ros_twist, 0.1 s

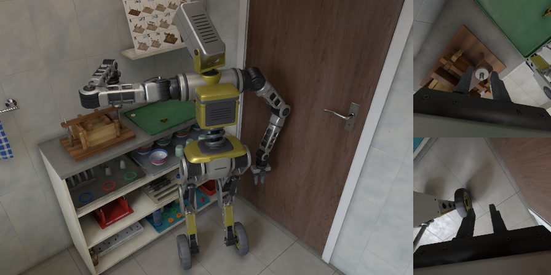R 81 -330 466, 0 0 -100, 0 -100 0, 30. L 305 433 1000, 0 0 -100, -57 -82 0, 36. Base. Camera -1228 371 1743, 81 -23 -55, -27 -96 0

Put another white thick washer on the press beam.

right_twist: {linear: {x: 0.000, y: 0.000, z: 0.000}, angular: {x: 0.00, y: 0.00, z: 0.00}}
right_gripper: {position: 0.030}
left_twist: {linear: {x: 0.000, y: 0.000, z: 0.099}, angular: {x: 0.00, y: 0.00, z: 0.00}}
left_gripper: {position: 0.036}
cmd_vel: {linear: {x: 0.000, y: 0.000}, angular: {z: 0.00}}
